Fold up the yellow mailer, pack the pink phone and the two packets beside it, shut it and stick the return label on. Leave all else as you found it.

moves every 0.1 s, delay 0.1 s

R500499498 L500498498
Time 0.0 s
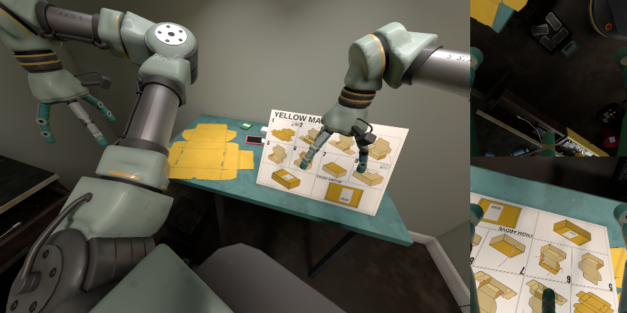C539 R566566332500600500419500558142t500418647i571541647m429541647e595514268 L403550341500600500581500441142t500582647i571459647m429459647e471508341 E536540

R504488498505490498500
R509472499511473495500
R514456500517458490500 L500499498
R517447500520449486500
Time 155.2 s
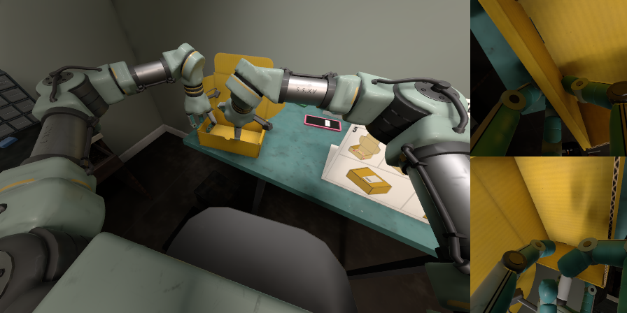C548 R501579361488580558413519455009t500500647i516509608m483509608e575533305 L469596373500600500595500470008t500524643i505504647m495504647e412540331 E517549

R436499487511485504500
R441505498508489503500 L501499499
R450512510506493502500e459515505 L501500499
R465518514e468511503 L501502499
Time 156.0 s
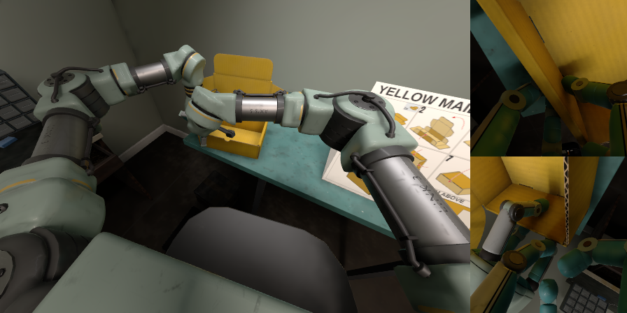C548 R471584361472571565422522442009t500500647i516509608m483509608e557539308 L470596373500600500595500470008t500524643i505504647m495504647e413540331 E517549

R500500499500499500500 L501499498
hold
Rt500499500
hold
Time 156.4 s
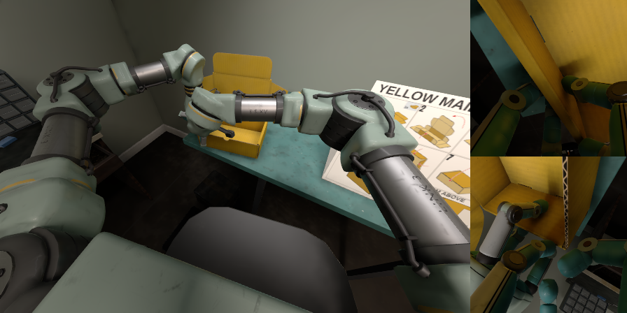C548 R471584362472571565422522442009t500501647i516509608m483509608e556539308 L469596373500600500595500470008t500524643i505504647m495504647e413540332 E517549

hold
R501501499 L501500498
R502502500 L501502498
R502503500 L501504498
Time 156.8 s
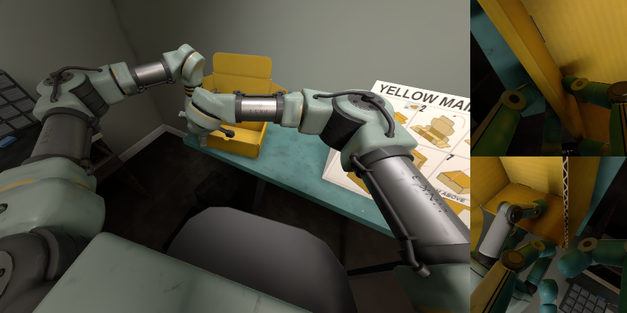C548 R471584362472571565422522441009t500500646i516509608m483509608e556539308 L470596373500600500595500470008t500524643i505504647m495504647e413540331 E517549

R502504501 L501505498
R502505501t500499501 L501507498
R501506501 L501508498
R501505501
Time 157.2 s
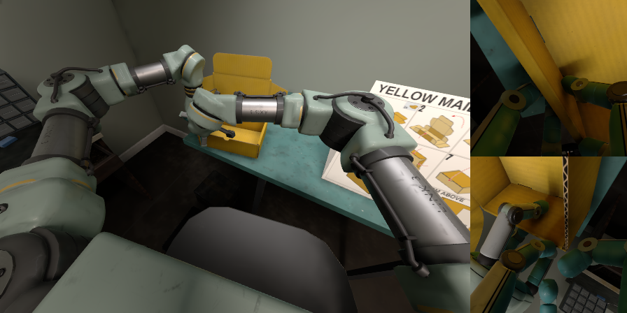C548 R471584362471570565422522441009t500501646i516509608m483509608e557540308 L470596374501600500595500470007t500523643i505504647m495503647e412541332 E517549

Rt500499502
R501504501t500498502
L501507498t500487495
hold
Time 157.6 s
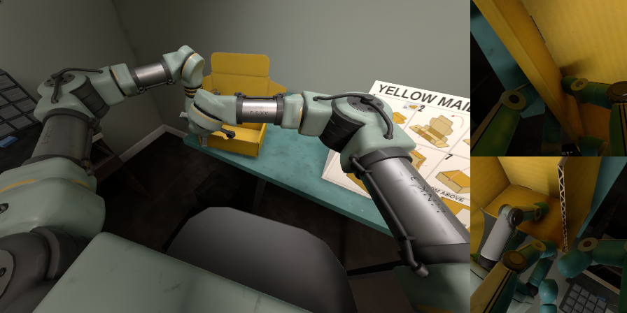C548 R471585363471570565422523441010t500501646i516509608m483509608e557541309 L469597374501600501595499470007t500523643i505503647m495503647e412541332 E517549

hold
R501504501 L501509498
R501505501t500497502 L501511498
R501506502 L501513498
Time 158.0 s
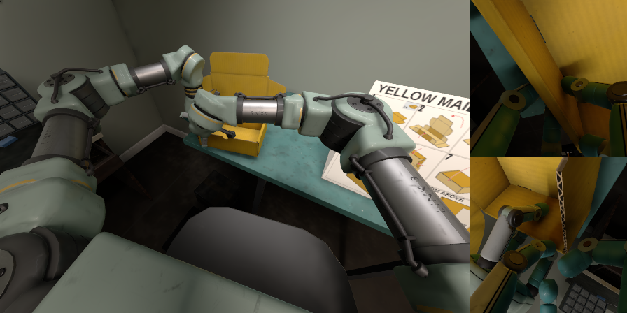C548 R472585363471570565422522441010t500501646i516509608m483509608e557541309 L469597374501600501595499470007t500523643i505503647m495503647e412541332 E517549

R500506502 L501514498
R500505502
L502509498
Lt500487495
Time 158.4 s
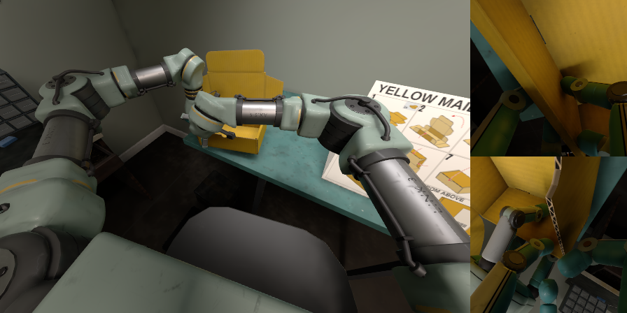C548 R472587363472571565422522441010t500498648i516509608m483509608e557542309 L469598374501600500595499470006t500522642i505503647m495503647e412542332 E517549

hold
Rt500500499
Rt500501499
R502499499
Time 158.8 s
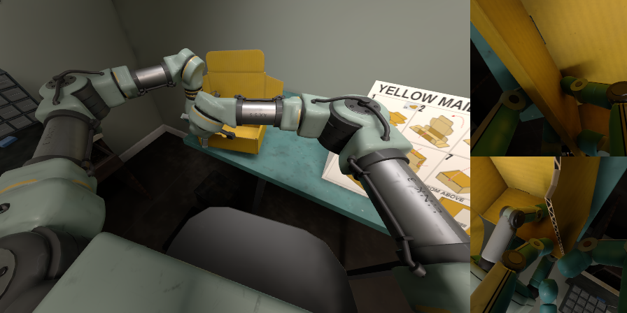C548 R472587363472571565422522441011t500498648i516509608m483509608e557542309 L469598374501600500595499470006t500522642i505503647m495503647e412542332 E517549

R505499499t500502499
R507497498t500503499
R509495498t500503498
R506489497t500503498
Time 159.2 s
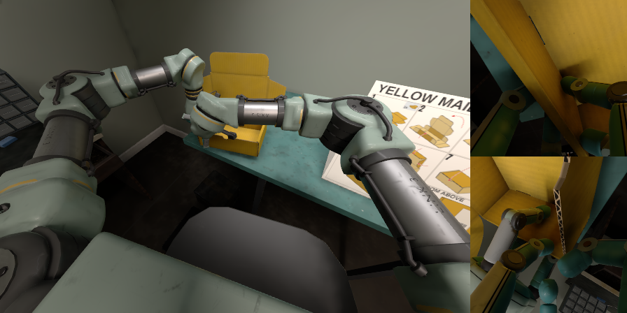C548 R473587363472571565422522441010t500499647i516509608m483509608e558542309 L470598374501600500595499470006t500523643i505503647m495503647e412542332 E517549

R501482496
R498481496
Rt500499501
R500493498
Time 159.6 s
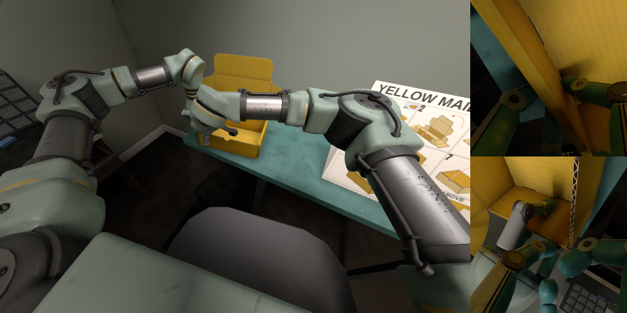C548 R473582362471571565422522441010t500501646i516509608m483509608e559539308 L470598374501600500595499470007t500523643i505503647m495503647e412542332 E517549

hold
R501498499
hold
R500499499
R495500500
R491501500
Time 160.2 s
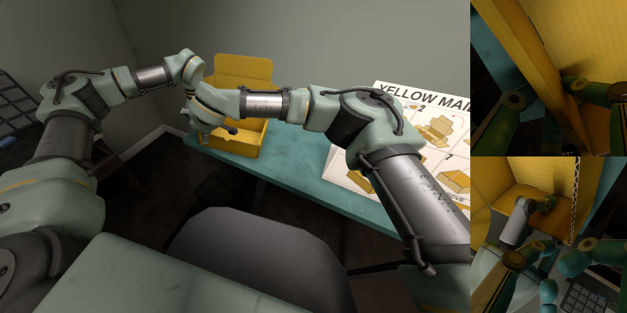C548 R473581362472571565422522441009t500500647i516509608m483509608e558538308 L470598374501600500595499470007t500523643i505503647m495503647e412542332 E517549

R491505500
R494509500
R499509501
R501507501
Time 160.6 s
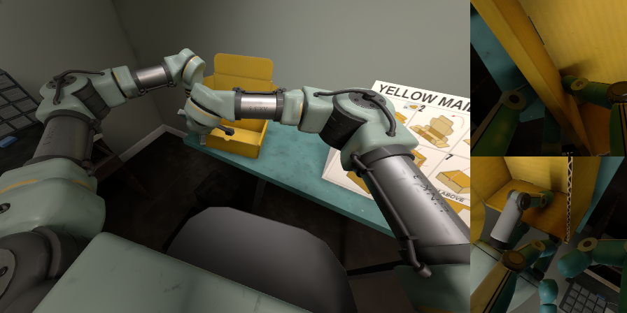C548 R471583362472571565422522441009t500500647i516509608m483509608e556539308 L470598374501600500595499470007t500523643i505504647m495503647e413542332 E517549

R501504501
R501505501
R501506501
R501507501
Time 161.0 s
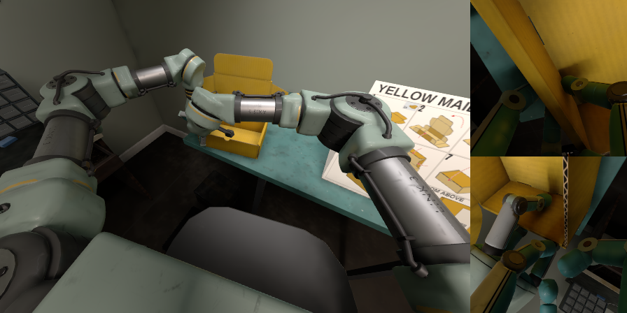C548 R470584363471570565422522441010t500501646i516509608m483509608e556540309 L470598374501600500595499470007t500523643i505504647m495503647e412542332 E517549

hold
Rt500498501
hold
Rt500497502
hold
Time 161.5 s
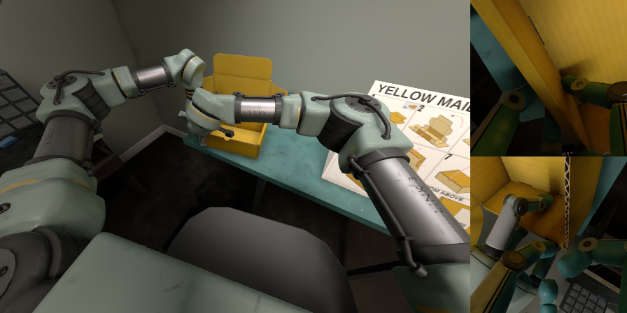C548 R470584363471570565422523441010t500502645i516509608m483509608e556541309 L470598374501600500595499470007t500523643i505504647m495503647e412542333 E517549

hold
R501507500t500496503
R502508501
R502509501
R502510501t500495503
hold
Rt500494504
Rt500493504
R502510501
Rt500492505
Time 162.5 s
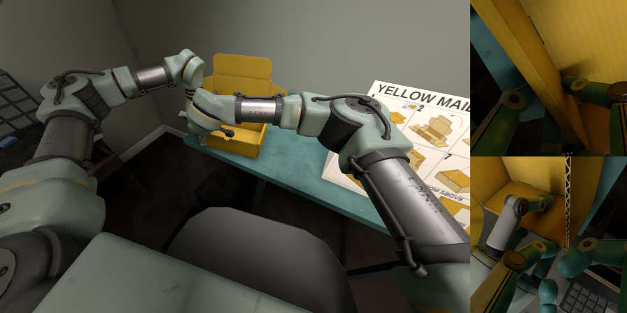C548 R471584364471570566422523441010t500502645i516509608m483509608e556541309 L470599374501600501595499470007t500523643i505504647m495503647e412542333 E517549

hold
R505502498 L500505498t500493498i481507488m519508488
R511488492t500491505 L500501498t500501500i499500500m501500500
R524478486494504501500t500491505 L500497498t500501500i501499500m499499500
R541472481488509505500 L500492499t500502499i502499499m498499499
R552474481479517510500t500503498 L502487497t500502500i502498499m498498499
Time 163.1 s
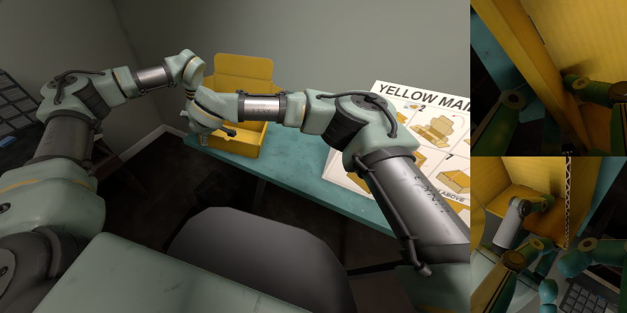C548 R473582361472571564422522442012t500495650i516509608m483509608e559539308 L470599373501600499595499470010t500525644i507503648m494502648e413542332 E517549

R557483488471526513500t500506496 L504489496t500509501i508494499m492494499
R557491498464533515500 L506493496t500515502i515487499m484487499
R555498505461539514500 L506497497t500512503i515487500m484487500
R552507512460542512500 L507498498t500504502i511490500m489490500
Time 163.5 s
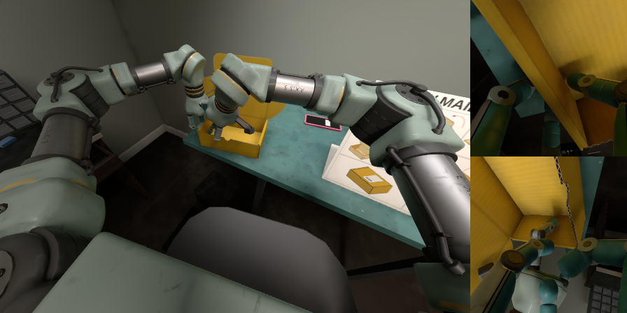C548 R490576357476583550409498459010t500499647i516509608m483509608e570535306 L470596373500600500595500470024t500534644i513497647m487497647e413540332 E517549

R549517518461546509500 L507498497t500497501
R541529520465543505500 L506487496t500494500i502497500
R531540519472536503500 L504470497500499500500t500494500
R520547513481525501500 L503458499500489499500t500494500
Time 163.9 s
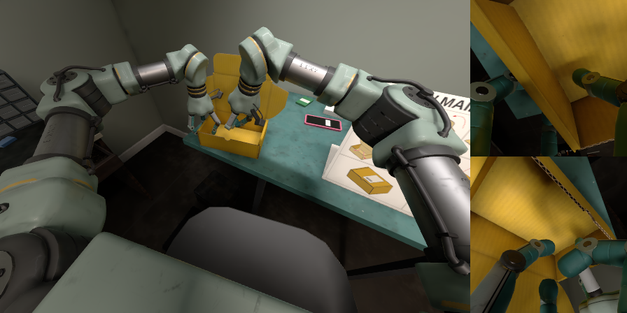C548 R506581361482596521403479511009t500500647i516509608m483509608e571537306 L472596372500600500595500470044t500536646i524487647m477487647e414540332 E517549

R511551507 L503458501499472498500t500494500
R505547502 L504467502498455496500t500494500
R502539500500502499500 L504476504496445495500
R500527500 L504482505495440495500
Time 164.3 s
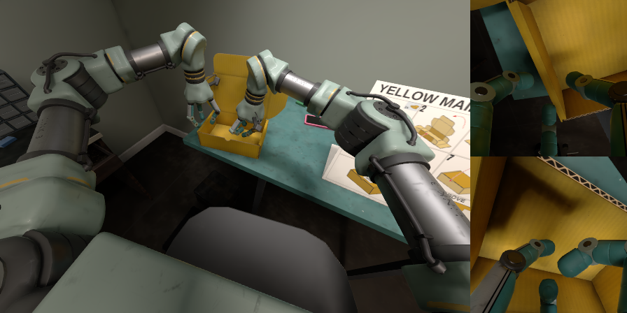C548 R511597364484598508408482535009t500500647i516509608m483509608e567545307 L473584372502600499600498492040t500529646i524486647m476487647e415534332 E517549

R500515499 L503485505494439496500
L503489503494448497500e506509504
L502493502496466498500
hold
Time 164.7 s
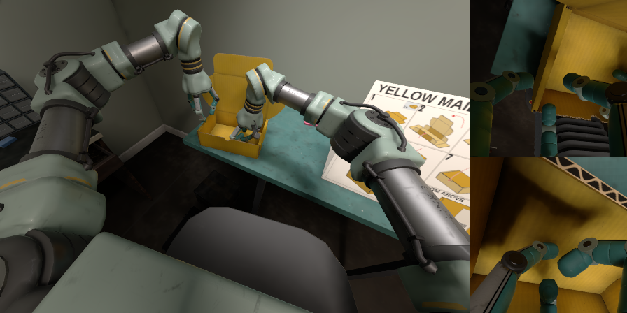C548 R511602365485598509408483536012t500504643i516509608m483509608e567549308 L474579374508600497584494554038t500527646i524486647m476487647e416535333 E517549

hold
Rt500493505
R499504498t500491506
Rt500490507
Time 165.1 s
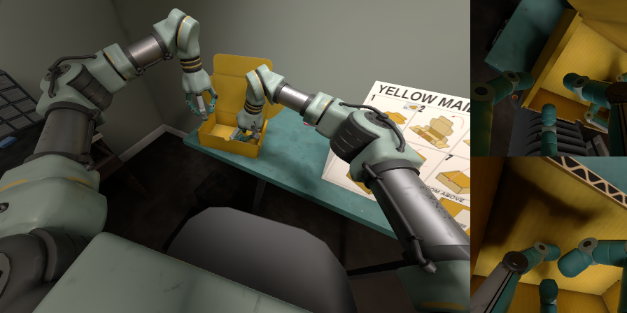C548 R511603365485598509408483536013t500507642i516509608m483509608e567549308 L474578375510599497576495565038t500527646i524486647m476487647e416537333 E517549

Rt500489507
Rt500488507
Rt500487508 Lt500491501i498500502m502501502
Rt500485508 Lt500474500i495501504m502501506
Rt500484509 Lt500455493i493500508m507504507
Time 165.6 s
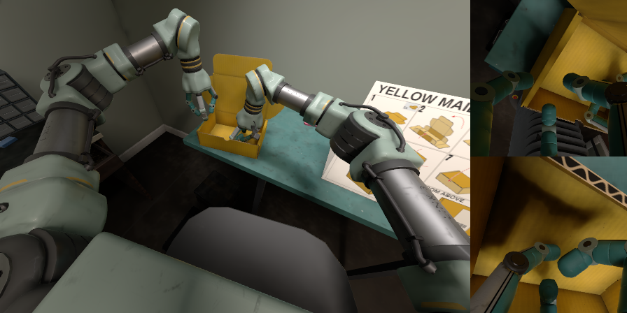C548 R511603365484598509408482536013t500506643i516509608m483509608e567549308 L475578375510599497576495565037t500525647i524486647m476487647e416537333 E517549

Rt500483509 Lt500451484i491501506m508505506
Rt500482510 Lt500465484
Rt500481510
Rt500480510 Lt500496497i496502500m503502499
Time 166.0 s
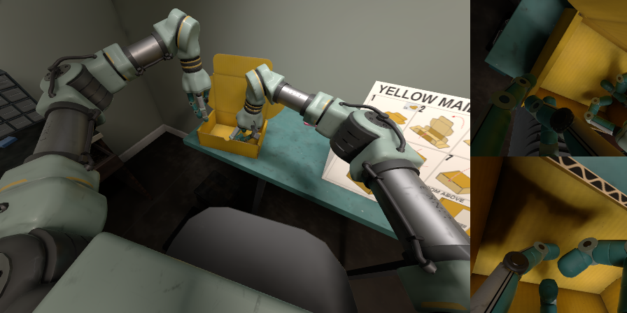C548 R510603365484598509408482535013t500505643i516509608m483509608e567549308 L475578375510599497576495565030t500473636i516486655m482490655e416537333 E517549

Rt500480510 Lt500503502i496503497m504502496
Rt500479510 Lt500517511i495505486m505502485
Rt500478510 Lt500521511i498505468m504502468
Lt500524511i507500459m496497460
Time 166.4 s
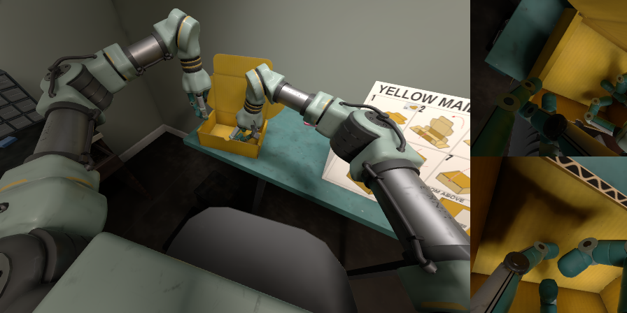C548 R510602365484598509408482535012t500505645i516509608m483509608e567549308 L475578375510599497576495565018t500474636i509491651m489494650e416537333 E517549

Rt500477510 Lt500519507i509496468
Rt500476510 Lt500518509i504496480m497495480
Lt500509503i503497496m497497493
Rt500475510 Lt500503501i501499497m498498497
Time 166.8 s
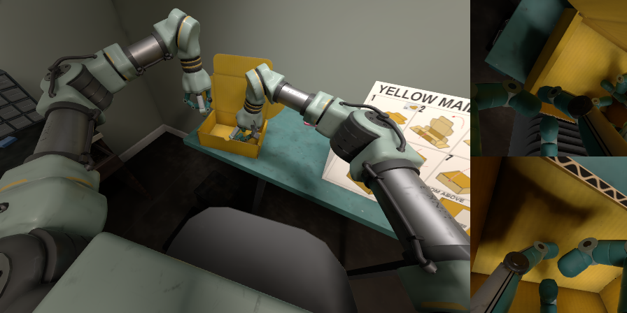C548 R510602365484598509408482535012t500504645i516509608m483509608e567549308 L475578375510599497576495565009t500497646i515491611m486492611e416537333 E517549

Rt500474510 L501500499500497500500
Rt500473511 L501503500499484502500
Rt500473511 L501508500498468503500
Rt500472511 L501511501497458504500
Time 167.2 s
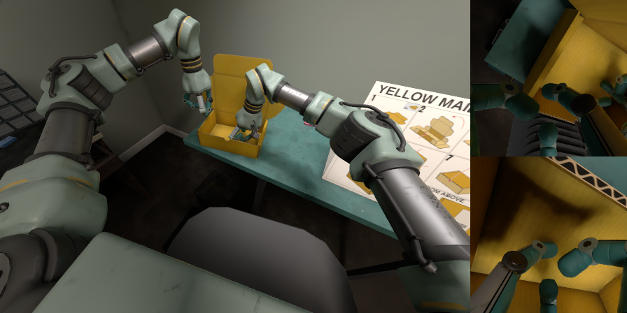C548 R510602365484598509408482535011t500503645i516509608m483509608e567549308 L475579375510599497573495568009t500500647i516490608m484490608e417537333 E517549

L501514501498457504500
Rt500472511 L501515500498469503500
Rt500471511 L501517500
L501517499
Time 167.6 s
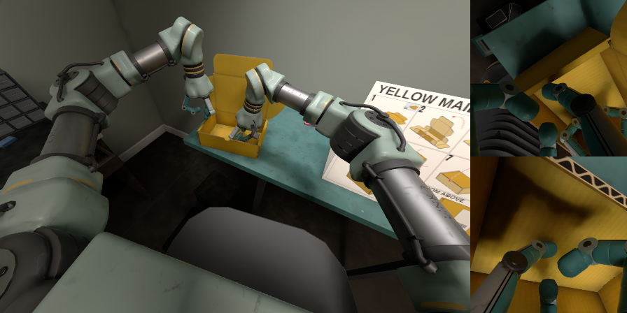C548 R510602365484598509408482535011t500502645i516509608m483509608e567549308 L475583375507600498538500592009t500500647i516490608m484490608e418541334 E517549

L501518499
Rt500471510 L500518498t500503502
L499517497499500501500
hold
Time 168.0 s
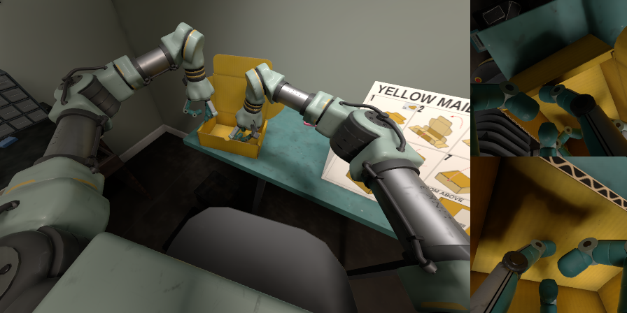C548 R510602365484598509408481535010t500501646i516509608m483509608e567549308 L475585377507600499533498595012t500496643i516490608m484490608e417543335 E517549

Lt500505504
Lt500506504
Rt500473509 Lt500506505
Lt500508506
Lt500509507
Rt500474509 L499507495t500510507
L499494495t500510508
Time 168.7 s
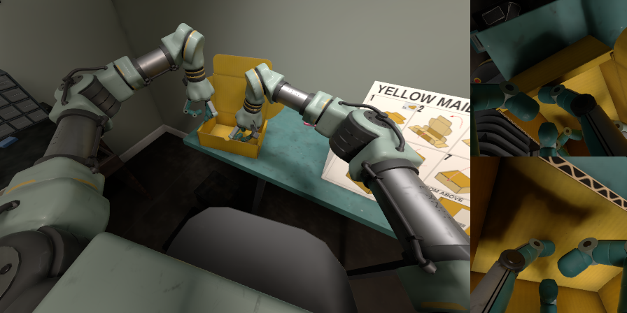C548 R510602366484598509408482535009t500500646i516509608m483509608e567549308 L475585377507600500532498595012t500495643i516490608m484490608e417543335 E517549

Rt500475510 L496484498499500497500
L491479503502500490500t500511507
Rt500476510 L487477510505500483500
L484481514507500478500t500498498
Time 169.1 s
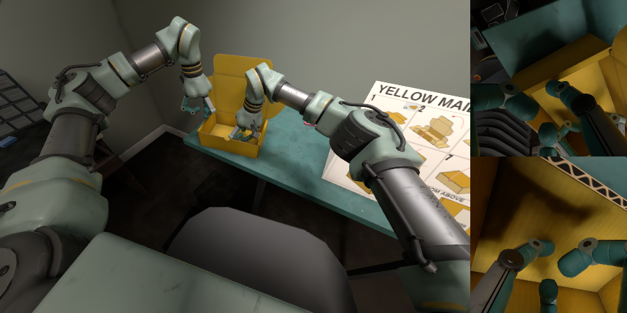C548 R510602365484598509408482535010t500499646i516509608m483509608e567549308 L473581377512599499532497595013t500506651i516490608m484490608e416541334 E517549

Rt500477510 L484486516508500475500t500493496
L485490517509500474500
L486492518509499474500e473532483
L486493518509499474500
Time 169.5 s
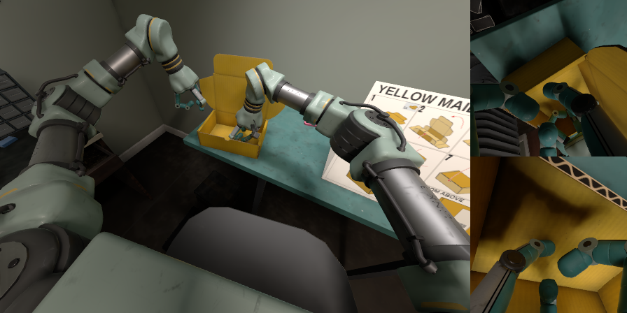C548 R510602365484598509408482535009t500500646i516509608m483509608e567549308 L469577382537593507529481594010t500501647i516490608m484490608e406547329 E517549

Rt500477509 L486493518508499474500
L486493518508499474500
L486493518508499474500
L487493518508500473500
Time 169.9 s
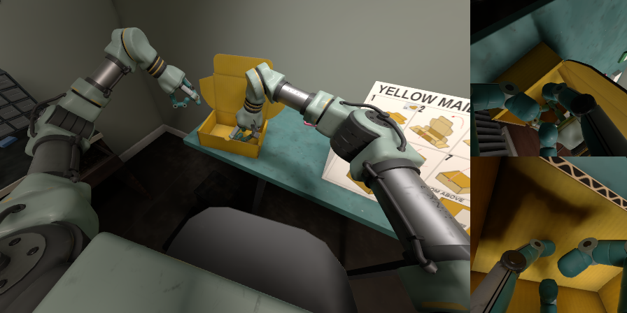C548 R510602365484598509408482535009t500500646i516509608m483509608e568549308 L466574388562577515521466592009t500500647i516490608m484490608e399556324 E517549

L487494519509500473500
Rt500478509 L489495522509499473500
L495496529508499475500
L505498540507499478500
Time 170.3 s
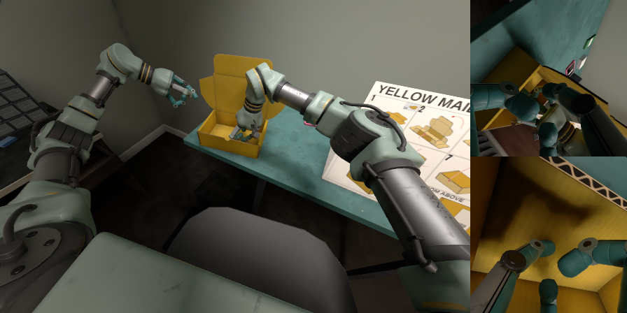C548 R510602365484598509408482535009t500500646i516509608m483509608e568549308 L462572395581555521508453588009t500500647i516490608m484490608e396564320 E517549

L519500536505500483500
L533500520
L533499495
Rt500478509 L520498476
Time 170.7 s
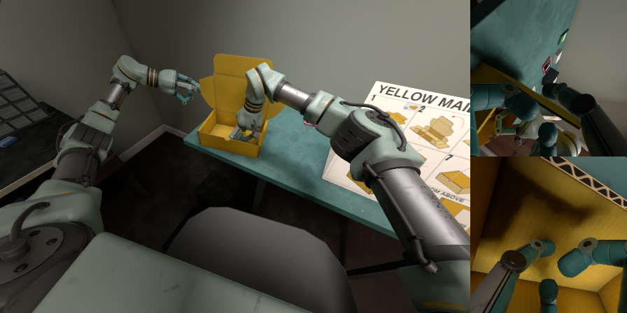C548 R510602365484598509408482535009t500500646i516509608m483509608e568549308 L468571405589538523500448586009t500500647i516490608m484490608e403569324 E517549

L503497465
Rt500478509 L493498460499500499500
L496498459498501499500
Rt500479508 L506498460496503499500
